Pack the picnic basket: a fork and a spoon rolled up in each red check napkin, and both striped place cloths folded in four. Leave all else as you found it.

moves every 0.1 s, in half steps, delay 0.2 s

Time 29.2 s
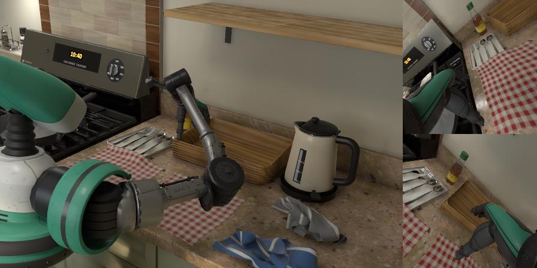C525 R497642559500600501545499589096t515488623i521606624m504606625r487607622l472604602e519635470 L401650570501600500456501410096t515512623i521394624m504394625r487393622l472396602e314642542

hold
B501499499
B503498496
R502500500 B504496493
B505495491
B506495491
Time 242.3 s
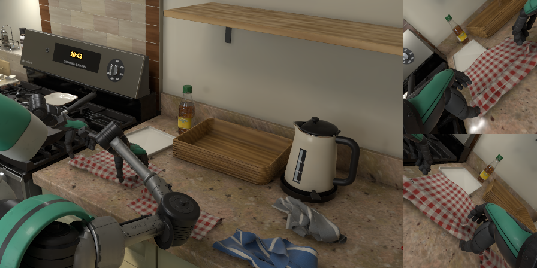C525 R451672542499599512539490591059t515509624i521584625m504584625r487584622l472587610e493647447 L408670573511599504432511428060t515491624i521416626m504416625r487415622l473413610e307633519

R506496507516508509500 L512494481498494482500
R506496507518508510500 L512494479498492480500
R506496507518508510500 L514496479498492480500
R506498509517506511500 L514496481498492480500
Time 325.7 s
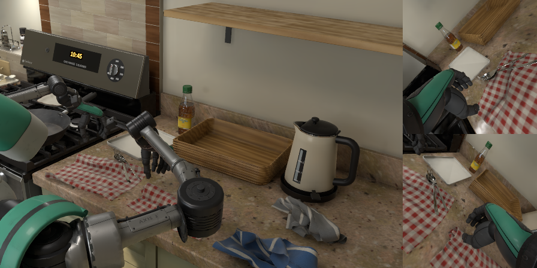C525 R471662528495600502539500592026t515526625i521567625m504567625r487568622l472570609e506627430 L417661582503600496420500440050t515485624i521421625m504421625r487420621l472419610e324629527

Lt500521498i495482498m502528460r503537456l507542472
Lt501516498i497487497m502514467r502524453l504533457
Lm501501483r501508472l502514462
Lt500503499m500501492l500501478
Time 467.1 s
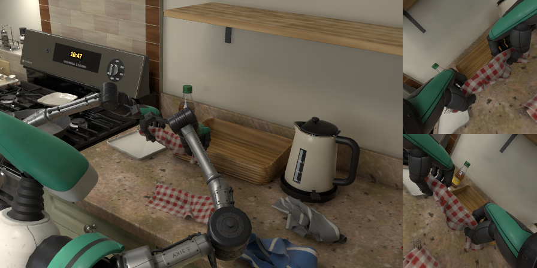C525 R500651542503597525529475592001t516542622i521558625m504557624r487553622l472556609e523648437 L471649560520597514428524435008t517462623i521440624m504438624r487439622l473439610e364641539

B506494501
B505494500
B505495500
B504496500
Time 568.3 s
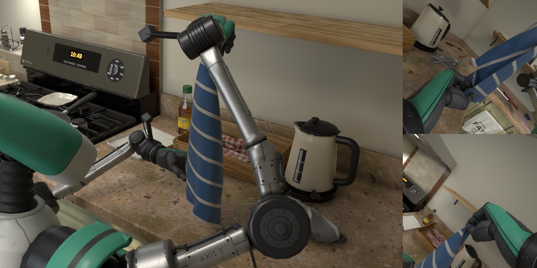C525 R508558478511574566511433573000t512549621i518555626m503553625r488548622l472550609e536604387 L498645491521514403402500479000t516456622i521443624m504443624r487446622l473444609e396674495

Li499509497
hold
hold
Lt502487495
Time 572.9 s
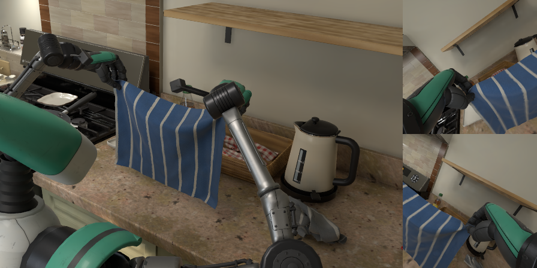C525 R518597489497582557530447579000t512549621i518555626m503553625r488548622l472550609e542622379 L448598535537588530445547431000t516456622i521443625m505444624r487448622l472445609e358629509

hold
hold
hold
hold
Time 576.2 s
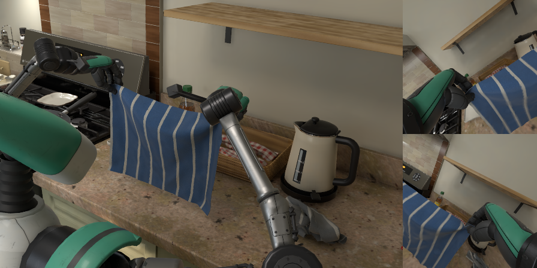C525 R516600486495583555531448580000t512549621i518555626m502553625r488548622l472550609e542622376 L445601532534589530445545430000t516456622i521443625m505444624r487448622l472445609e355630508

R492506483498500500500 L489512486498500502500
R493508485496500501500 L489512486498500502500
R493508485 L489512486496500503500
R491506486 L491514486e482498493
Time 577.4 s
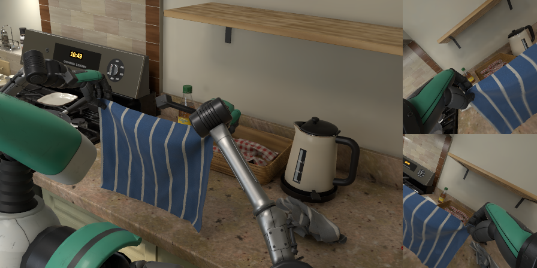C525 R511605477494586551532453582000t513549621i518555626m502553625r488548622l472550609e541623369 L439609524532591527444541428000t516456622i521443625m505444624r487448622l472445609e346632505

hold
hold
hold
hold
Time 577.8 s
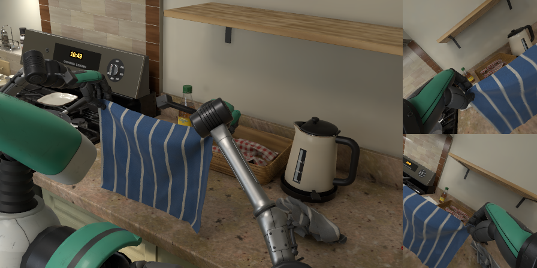C525 R511605476493586551532453582000t512549621i518555626m502553625r488548622l472550609e541623369 L439609524532591527444541428000t516456622i521443625m505444624r487448622l472445609e346632505

hold
hold
hold
hold
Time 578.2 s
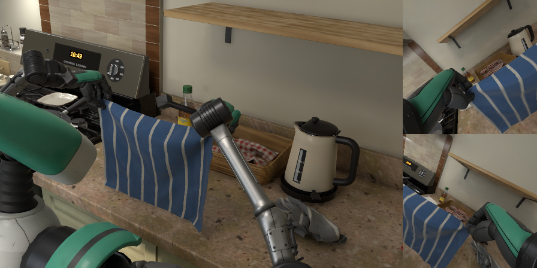C525 R511605476493586551532453582000t512549621i518555626m502553625r488548622l472550609e541623369 L439609524532591527444541428000t516456622i521443625m505444624r487448622l472445609e346632505

hold
hold
hold
hold
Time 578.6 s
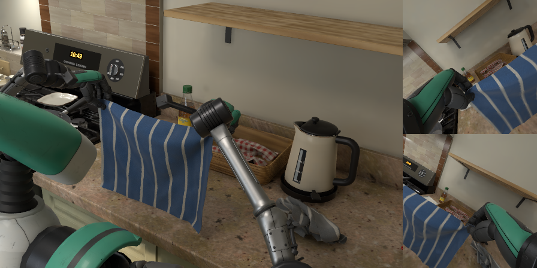C525 R511605476493586551532453582000t512549621i518555626m502553625r488548622l472550609e541623369 L439609524532591527444541428000t516456622i521443625m505444624r487448622l472445609e346632505

hold
hold
hold
hold
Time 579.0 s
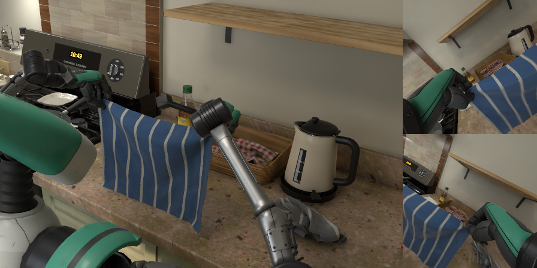C525 R511605476493586551532453582000t512549621i518555626m502553625r488548622l472550609e541623369 L439609524532591527444541428000t516456622i521443625m505444624r487448622l472445609e346632505

hold
hold
hold
hold
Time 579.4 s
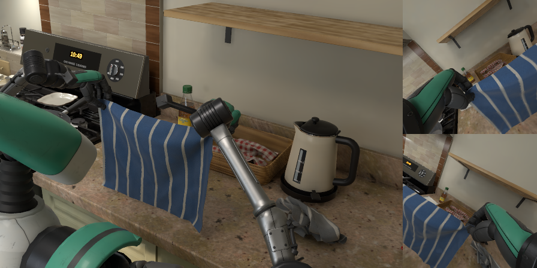C525 R511605476493586551532453582000t512549621i518555626m502553625r488548622l472550609e541623369 L439609524532591527444541428000t516456622i521443625m505444624r487448622l472445609e346632505

hold
hold
hold
hold
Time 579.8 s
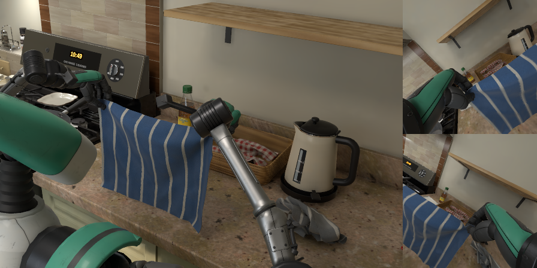C525 R511605476493586551532453582000t512549621i518555626m502553625r488548622l472550609e541623369 L439609524532591527444541428000t516456622i521443625m505444624r487448622l472445609e346632505

R500500502 L500502502
R503502505 L503504505498500500500
R506506511498500500500 L506506509
R509510514496500501500 L509508514496500503500
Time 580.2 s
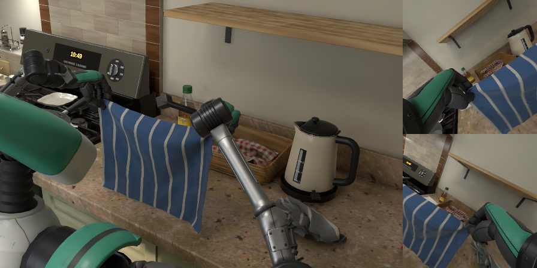C525 R511605477493586551532453582000t512549621i518555626m502553625r488548622l472550609e541623369 L439609524532591527444541428000t516456622i521443625m505444624r487448622l472445609e346632505

R512514518494500501500 L512512520
R515514521 L513514522496500503500
R515514521496500503500 L513514522496500503500
R515514521495500503500 L515514521496500503500
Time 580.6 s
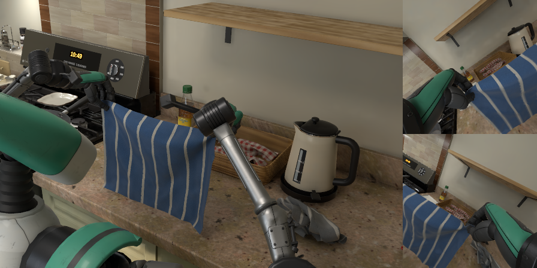C525 R513607479493587549532455584000t512549621i518555626m502553625r488548622l472550609e542623371 L441611527530592525443538427000t516456622i521443625m505444624r487448622l472445609e348633505

R515516521 L515516523496500503500
R515520523496502501500 L515518523496500503500
R515522525496502501500 L515522523496500503500
R516524527496500501500 L515524523496500503500
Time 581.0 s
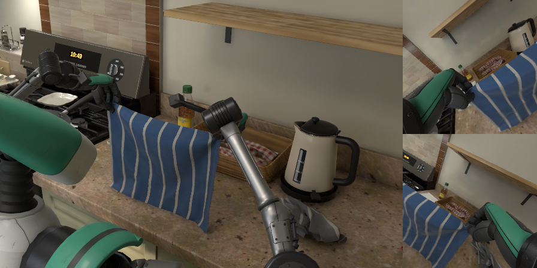C525 R516611484492588546532459585000t512549621i518555626m503553625r488548622l472550609e542624375 L444614532528593522442535426000t516456622i521443625m505444624r487448622l472445609e351634506

R515524525496500501500 L513524526
R515526525496500501500 L515524525498500502500
R518526527496500503500 L515526525496500503500
R518526527496500503500 L517526523496500503500
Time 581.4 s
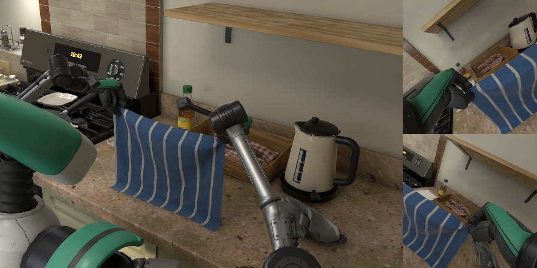C525 R520616490491590543533462586000t513549621i518555626m503553625r488548622l472550609e542625378 L447619537526594520441532426000t516456622i521443625m505444624r487448622l472445609e353636507

R517526525496500501500 L515526523496500503500
R515526525496500501500e499500515 L515526525
R515526525496500501500 L515526525498500502500
R516524527496500501500 L515524525496498503500
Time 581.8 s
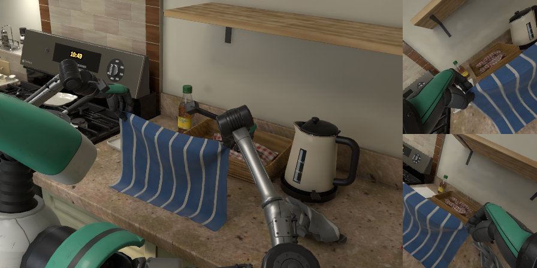C525 R524622495490591540534465587000t513549621i518555626m503553625r488548622l472550609e542627382 L451625542524596517441528425000t516456622i521443625m505444624r487448622l472445609e356638508

R518528527 L515524525
R518526527498500500500 L517526525496500501500
R518526527496500501500 L515526525
R518524527496500503500 L515524525498500502500
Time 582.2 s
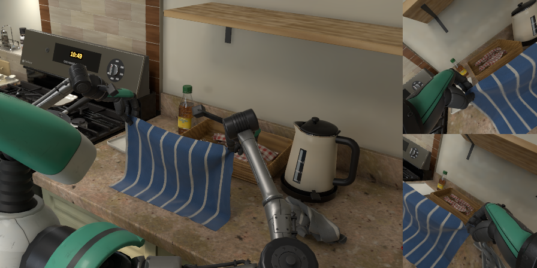C525 R527627501489592538534468588000t513549621i518555626m503553625r488548622l472550609e542628386 L454631548522596515441526424000t516456622i521443625m505444624r487448622l472445609e359639509

R516524527 L518522527498500502500
R518522527498502500500 L518522527498500502500
R518522527496502501500 L518524527498500502500
R518522529496500501500 L516522527498500500500
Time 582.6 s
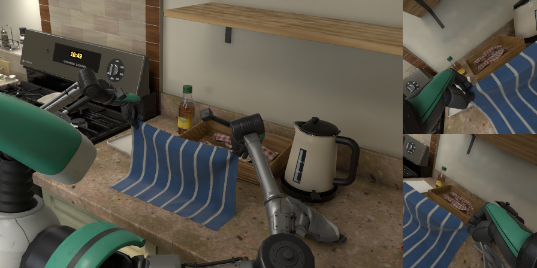C525 R531633507487593536534470589000t513549621i518555626m503553625r488548622l472550609e542629390 L458636553521597513440523423000t516456622i521443625m505444624r487448622l472445609e363641509

R516524529 L518522527498500500500
R518524529498500500500 L518522527498500502500
R520524527 L518522527498500502500
R518522527498500500500 L516522527498500500500e519496504
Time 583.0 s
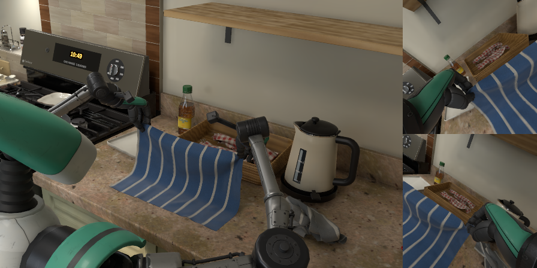C525 R535638513487593533535473590000t513549621i518555626m503553625r488548622l472550609e540630396 L462641559520597511440521423000t516456622i521443625m505444624r487448622l472445609e367642510

R518520527498500500500 L516522527498500500500
R515518525498500500500 L515518525498498500500
R515516523 L515516523
R515514521 L515512521
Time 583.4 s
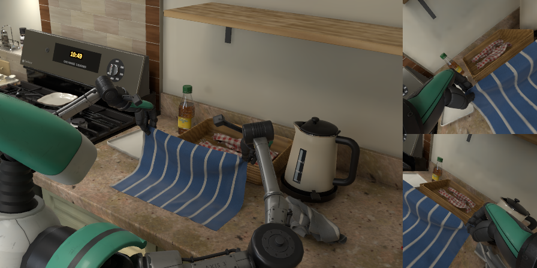C525 R539643519486594531535475590000t513549621i518555626m503553625r488548622l472550609e539632401 L466646565518598509439518423000t516456622i521443625m505444624r487448622l472445609e372642510

R513510522 L515512521
R512510520 L512510520
R512510518 L510510518
R511508516 L510508516
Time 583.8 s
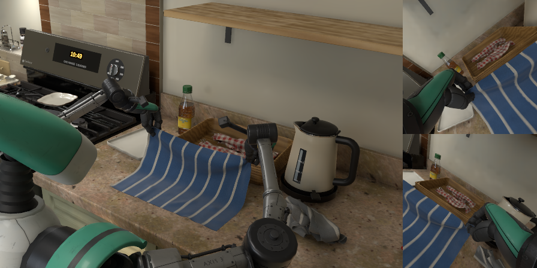C525 R542646524486594531535475591000t513549621i518555626m503553625r488548622l472550609e537633406 L469650570518598508440517422000t516456622i521443625m505444624r487448622l472445609e376642510

R506504511 L506506511
R504502507 L505502505
L502500502
R500500500
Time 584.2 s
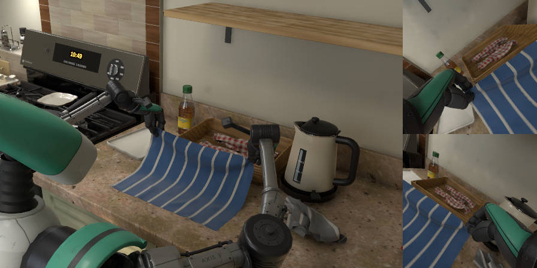C525 R544648528486594531535475591000t513549621i518555626m503553625r488548622l472550609e536633409 L471652573518598508440518422000t516456622i521443625m505444624r487448622l472445609e380642510

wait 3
R500498498498500500500
hold
R498500498500500500500 L498500498
R495502495502500500500 L495500495
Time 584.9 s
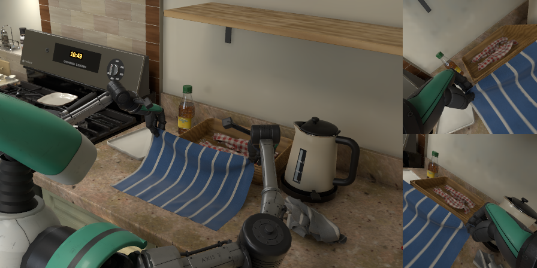C525 R545649528486594531535476591000t513549621i518555626m503553625r488548622l472550609e536633410 L472652574518598509440518422000t516456622i521443625m505444624r487448622l472445609e380642510

R494504489 L492502489502500500500
R490506484504500499500 L491502486504502497500
R485508479506500499500 L488504482504502497500
R483510475506500499500 L485506479504500497500
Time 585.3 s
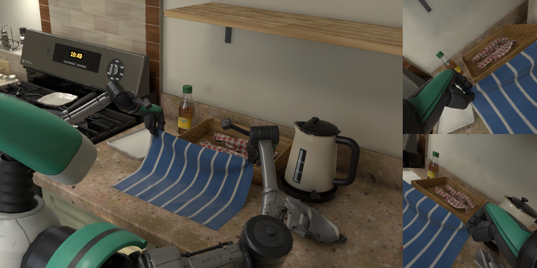C525 R544649527486594531535475590000t513549621i518555626m503553625r488548622l472550609e536634408 L471652573518598509440518422000t516456622i521443625m505444624r487448622l472445609e378643510

R483510475505500497500 L485506477505500497500
R483510475505500497500 L485506477505500495500
R482506473506500499500 L483504475505500495500
R482506473508498498500 L483504475507500494500
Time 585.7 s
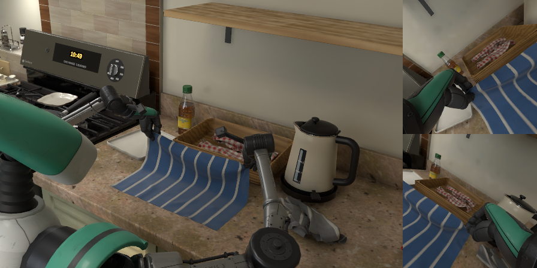C525 R541651522488593536535470589000t513549621i518555626m503553625r488548622l472550609e539636401 L468653569520597513440523423000t516456622i521443625m505444624r487448622l472445609e372646510

R482504473510498498500e509502463 L483502475507500494500
R482502471509500496500 L483502475507500494500
R482502471509500496500 L483500475509500494500
R480504471510500498500 L482502473509500494500e459502490
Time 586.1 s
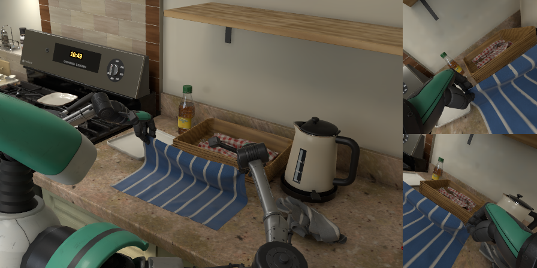C525 R537653517490591541534464587000t513549621i518555626m503553625r488548622l472550609e541637393 L464654564525595517441529425000t516456622i521443625m505444624r487448622l472445609e364649508

R480504471510500498500 L483500475507500494500
R480502471509498496500 L483502475507502494500
R482504473507498496500 L485504475507502493500
R483506475508500498500 L485506475507500494500
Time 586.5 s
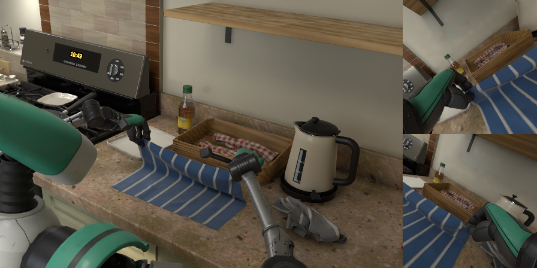C525 R533653511493588548533457584000t512549621i518555626m503553625r488548622l472550609e542639385 L461655559529593524443536427000t516456622i521443625m505444624r487448622l472445609e356650506

R483510475508500498500 L485508477507500494500
R485512475507500496500 L485510477507500494500
R485514477507500496500 L485510477505500495500
R485514477508500498500 L485510477505500495500
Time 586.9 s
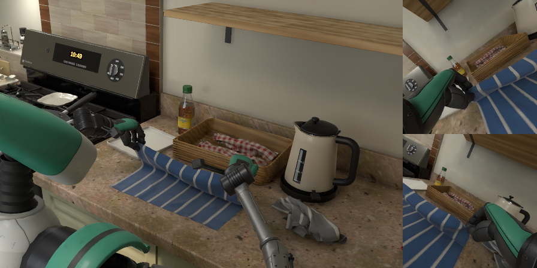C525 R529654506495585553532451581000t512549621i518555626m503553625r488548622l472550609e542640378 L458656554533590529444543429000t516456622i521443625m505444624r487448622l472445609e348651503

R483514477508498498500 L485512477505500495500
R485512477508498498500 L485512477507500496500
R485512479507500496500 L485512479507500496500
R485514479507500496500 L487512478505502495500
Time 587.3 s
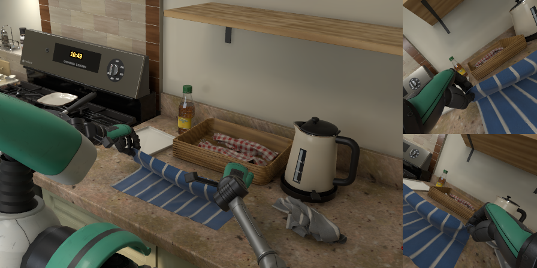C525 R526657501496582558530446578000t512549621i518555626m503553625r488548622l472550609e542642372 L454658549537587533446548431000t516456622i521443625m505444624r487448622l472445609e342651500

R488518482506500499500 L488514482503500495500
R490518484504500499500 L489516484504500497500
R491518487504500499500 L491518486
R491518487504500499500 L491516487504500497500
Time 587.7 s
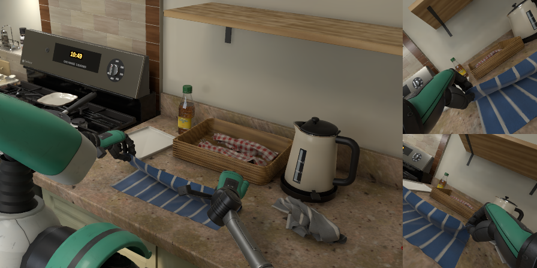C525 R523660497498579562529441575000t512549621i518555626m503553625r488548622l472550609e541643367 L451661545540584536448553433000t516456622i521443625m505444624r487448622l472445609e336651497

R491518487504498499500 L494518489
R490518490504498499500e493526487 L494518489502500498500
R484516493504498499500e486554493 L492516489504500497500
R488518490504500499500e479572488 L491516487
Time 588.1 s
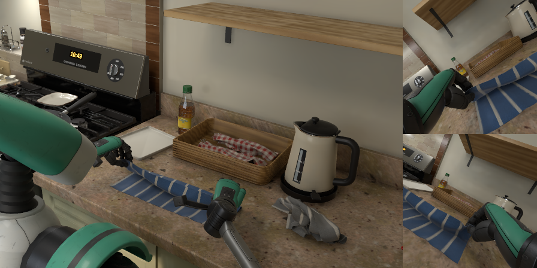C525 R521664494499577564529439574000t512549621i518555626m503553625r488548622l472550609e540644364 L450665543541583538449556434000t516456622i521443625m505444624r487448622l472445609e333651494

R496516489504500497500e476568484 L494514489502500500500
R498516488504500497500e475558487 L494514491502502500500
R498510492e480540492 L496510493
R499508496e489524494 L497506495502500498500
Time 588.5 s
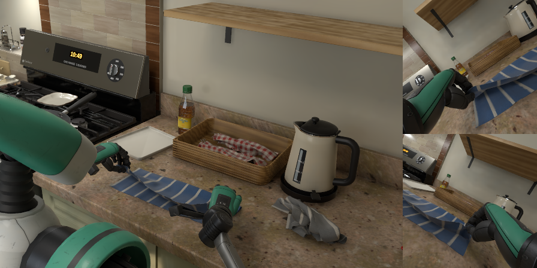C525 R519668492499575566528437572000t512549621i518555626m503553625r488548622l472550609e536657361 L448668540542581540450558435000t516456622i521443625m505444624r487448622l472445609e330651492

hold
hold
L500500500
hold
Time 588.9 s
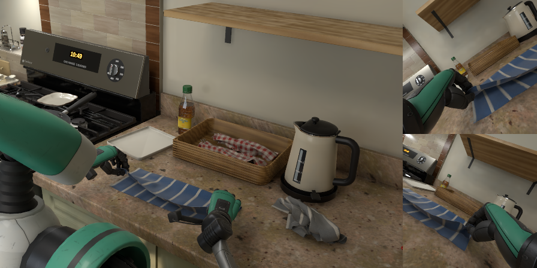C525 R519670491500575567527436572000t512549621i518555626m503553625r488548622l472550609e534663360 L448670539543580541450559437000t516456622i521443625m505444624r487448622l472445609e329651491

hold
R500500498500502500500
R498502498 L500502498498500502500
R498504498496502499500 L498504498
R498506498492502500500 L497506496498500502500
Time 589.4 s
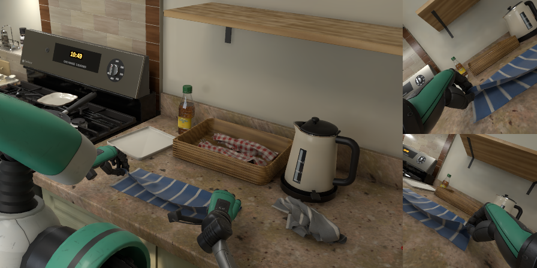C525 R519670491500575567528436572000t512549621i518555626m503553625r488548622l472550609e534663360 L448670539543580541450559436000t516456622i521443625m505444624r487448622l472445609e329651491

R498506498489502498500 L497508495496498503500
R495510497489504496500 L497510495497498505500
R495510497489504496500 L497510495497500505500
R495512495487504499500 L497510495497500505500
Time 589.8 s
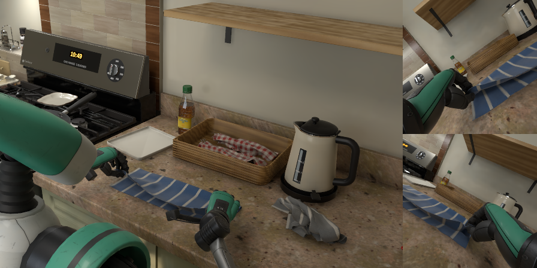C525 R519671491502578563529440574000t512549621i518555626m503553625r488548622l472550609e534662361 L447671539541582540449557435000t516456622i521443625m505444624r487448622l472445609e329651491

R497510496489504498500 L497510496496500503500
R497512496491504498500 L497510496496500503500
R500510498492502500500 L497510496496500503500
R498510498494500501500 L497510496496500503500
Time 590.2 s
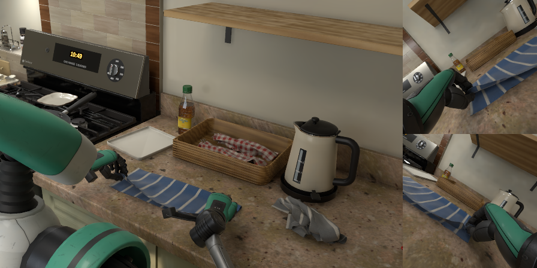C525 R518674490505583556530445578000t513549621i518555626m503553625r488548622l472550609e534663363 L446674538539584538448554434000t516456622i521443625m505444624r487448622l472445609e329651491

R500510498496500501500 L500510498496500503500
R500508498496500501500 L500508498
R500506500 L500504498
L500502498498500500500
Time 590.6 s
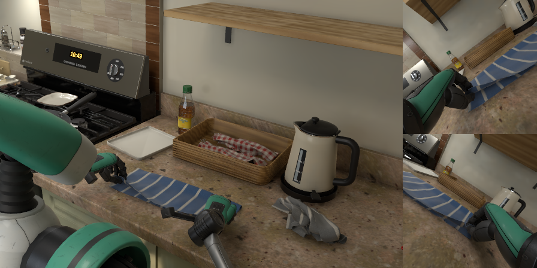C525 R518676489505585552531449580000t513549621i518555626m503553625r488548622l472550609e534663364 L446676537537586536447551432000t516456622i521443625m505444624r487448622l472445609e329651491

hold
L500500500
R500500498
hold
